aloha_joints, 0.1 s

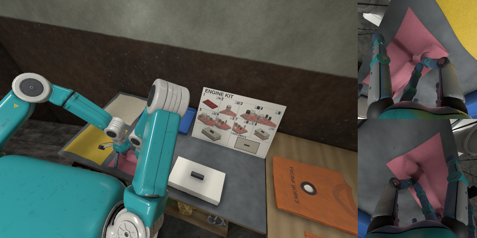R joints 135 35 -138 127 -66 27 165, 344 -150 43, 1 0 -100, -11 99 0, 0, tips 0 -15 122, 75 0 122, 0 -2 123, -78 0 121. L joints 126 14 -116 98 -57 45 164, 361 -34 41, 2 0 -100, 22 98 0, 0, tips 0 21 123, 82 0 119, 0 7 122, -75 0 122. Torso joints 361. Base. Camera -24 -373 782, 68 12 -72, 20 -98 3
[2.207, 0.245, -2.016, 1.717, -0.988, 0.788, 2.858, 0.00, 0.000, 0.021, 0.123, 0.082, 0.000, 0.119, 0.000, 0.007, 0.122, -0.075, 0.000, 0.122, 2.354, 0.604, -2.415, 2.212, -1.144, 0.466, 2.872, 0.00, 0.000, -0.015, 0.122, 0.075, 0.000, 0.122, 0.000, -0.002, 0.123, -0.078, 0.000, 0.121, 0.361, 0.000, 0.000, 0.000]

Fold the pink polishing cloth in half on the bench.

[2.208, 0.249, -2.019, 1.725, -0.991, 0.784, 2.860, 0.00, 0.000, 0.012, 0.119, 0.085, 0.000, 0.117, 0.000, 0.016, 0.116, -0.077, 0.000, 0.121, 2.357, 0.603, -2.420, 2.217, -1.148, 0.461, 2.876, 0.00, 0.000, -0.008, 0.118, 0.077, 0.000, 0.121, 0.000, -0.013, 0.116, -0.079, 0.000, 0.120, 0.361, 0.000, 0.000, 0.000]
